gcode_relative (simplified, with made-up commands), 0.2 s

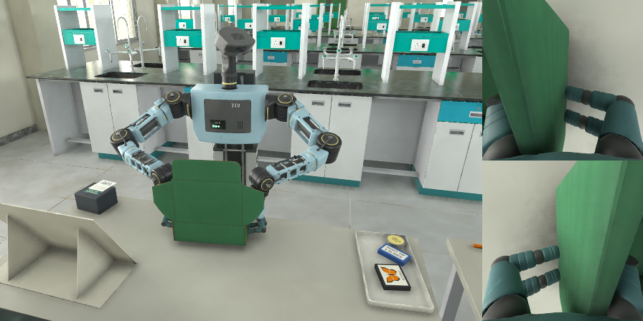R 470 -119 17, 0 23 -97, 0 97 23, 4, tips 19 -9 108, 19 11 108, -19 11 108, -19 -9 108. L 470 121 18, 0 -22 -97, 0 97 -22, 3, tips 19 8 105, 19 -11 108, -19 -11 108, -19 8 106. Base. Camera 1546 243 771, -91 -12 -40, -13 99 -1

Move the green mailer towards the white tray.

T1 G91 G1 X0.0 Y0.0 Z0.0 A0.0 B0.0 C0.0 S0.0
T2 G91 G1 X0.0 Y0.0 Z0.0 A0.0 B0.0 C0.0 S0.0
